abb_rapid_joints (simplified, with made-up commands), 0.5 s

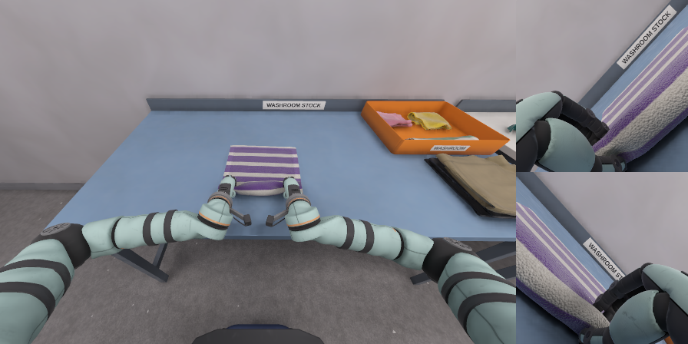R joints 53 42 -61 118 18 -99 112, 552 -97 826, 52 -1 -86, 86 -2 52, 12, tips 13 27 105, 17 52 105, 3 51 105. L joints 60 44 -68 117 20 -97 116, 557 86 827, 52 -1 -86, -86 2 -52, 13, tips 14 -26 105, 18 -51 106, 4 -52 106. Torso joints 178. Base. Head 0 34. Camera 191 0 1295, 69 0 -73, 0 -100 0
T_ROB_R: MoveAbsJ [53.1,41.5,-60.8,117.7,18.3,-99.0,111.9], v10, fine, tool0;
T_ROB_R: g_MoveTo 11.8;
T_ROB_R: Set_thumb [12.7,26.8,104.9];
T_ROB_R: Set_index [17.4,51.6,105.5];
T_ROB_R: Set_middle [3.0,50.8,105.5];
T_ROB_L: MoveAbsJ [59.6,43.8,-67.5,116.7,20.3,-96.5,116.3], v10, fine, tool0;
T_ROB_L: g_MoveTo 13.0;
T_ROB_L: Set_thumb [13.8,-26.0,104.9];
T_ROB_L: Set_index [17.8,-51.1,105.7];
T_ROB_L: Set_middle [3.9,-52.1,105.6];
Set_torso [178.4];
Set_base [0.0,0.0,0.0];
Set_head [0.0,34.3];

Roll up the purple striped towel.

T_ROB_R: MoveAbsJ [49.3,41.0,-60.7,123.6,17.7,-105.1,113.2], v80, fine, tool0;
T_ROB_R: g_MoveTo 8.5;
T_ROB_R: Set_thumb [12.7,28.3,104.8];
T_ROB_R: Set_index [17.4,49.6,105.5];
T_ROB_R: Set_middle [3.0,49.5,105.1];
T_ROB_L: MoveAbsJ [56.5,44.0,-67.8,122.8,20.3,-103.2,118.6], v80, fine, tool0;
T_ROB_L: g_MoveTo 8.6;
T_ROB_L: Set_thumb [13.2,-28.4,104.4];
T_ROB_L: Set_index [17.7,-49.2,105.2];
T_ROB_L: Set_middle [3.9,-50.9,105.1];
Set_base [0.2,0.0,0.0];
Set_head [0.0,34.2];
